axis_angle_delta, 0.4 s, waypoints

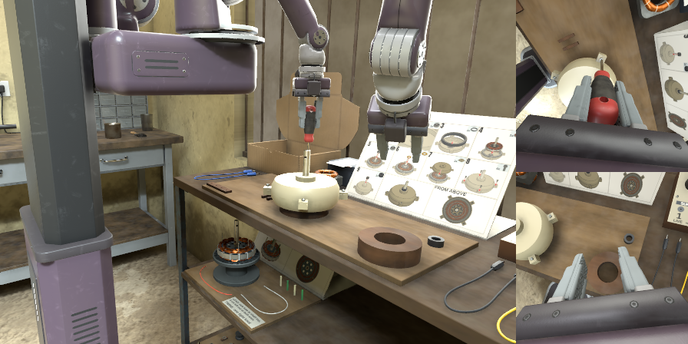R 389 -293 221, 58 28 -76, 45 -89 2, 46. L 496 66 231, 0 0 -100, 85 -53 0, 32. Base. Camera -242 -705 352, 57 78 -24, 81 -59 1

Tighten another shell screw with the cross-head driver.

right position: -0.1 0.0 0.0; rotation: -0.98 -0.10 -0.16 0.2
left position: -0.3 0.1 0.0; rotation: 0.01 0.00 1.00 54.3; gripper: 2.2
base: 0.0 0.0 0.0
